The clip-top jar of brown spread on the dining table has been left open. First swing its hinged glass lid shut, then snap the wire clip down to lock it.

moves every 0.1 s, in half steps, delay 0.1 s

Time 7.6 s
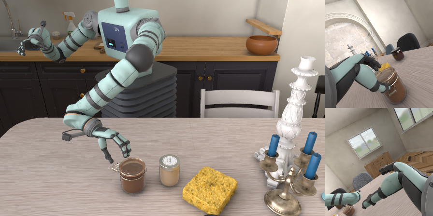C528 R372567502572520434434494426081t513490603i518589604m503590605e349602610 L465627405544579457420556521049t513492605i518430605m503430605e483559447

L487528505507494490500
L507516498511492497500
L521502495514490502500
L525488494517490511500
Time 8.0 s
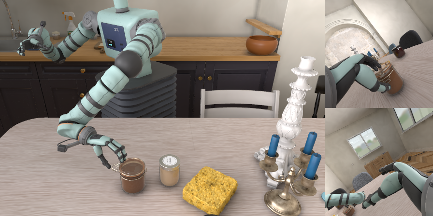C528 R371567502572519434434494426081t513490603i518589604m503590605e348602609 L464632405552578465423560521049t513492605i518430605m503430605e474564449

L522480494519492515500
L520478494517492516500
L518480495517492516500
L514482497517494516500
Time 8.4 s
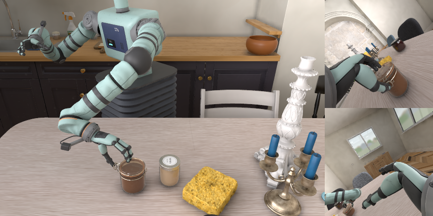C528 R372567502572519434434494426081t513490603i518589604m503590605e348602609 L468629403544587480415548523049t513492605i518430605m503430605e481561447

L511486497516496515500
L507492498509496511500
L503494500503498503500
L500496503
